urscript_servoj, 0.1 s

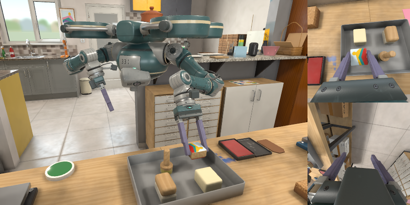R joints 73 21 -68 101 -93 91 -61, 303 10 101, -10 32 -94, -68 -71 -17, 80. L joints 25 57 -19 105 -150 91 64, 401 425 65, 41 42 -81, 72 -70 0, 49. Torso joints 572. Camera 891 540 379, -84 -45 -32, -47 88 0
servoj([1.2754, 0.3641, -1.1894, 1.7596, -1.6233, 1.5881, -1.0677]) # right
rq_move(0) # right
servoj([0.4416, 1.0017, -0.3350, 1.8340, -2.6191, 1.5949, 1.1254]) # left
rq_move(99) # left
set_torso([0.572])

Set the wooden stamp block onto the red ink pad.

servoj([1.2757, 0.3644, -1.1894, 1.7608, -1.6233, 1.5886, -1.0667]) # right
servoj([0.2393, 1.1387, -0.1402, 1.9507, -2.5060, 1.5735, 1.1292]) # left
rq_move(131) # left
